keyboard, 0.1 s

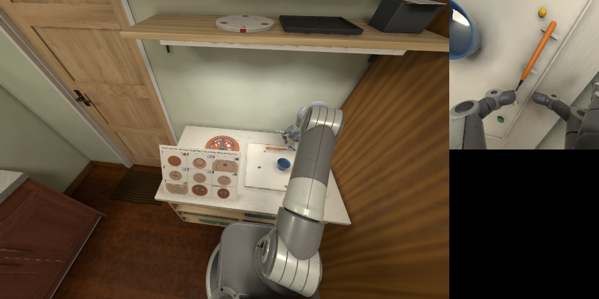R 438 789 682, -3 100 8, -31 -9 95, 28, tips 0 -27 158, 30 125 157, 0 25 161, -30 124 157. Base. Camera 1703, 0 77 63, 100 0 0

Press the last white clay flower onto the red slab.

> d15 s1 q5
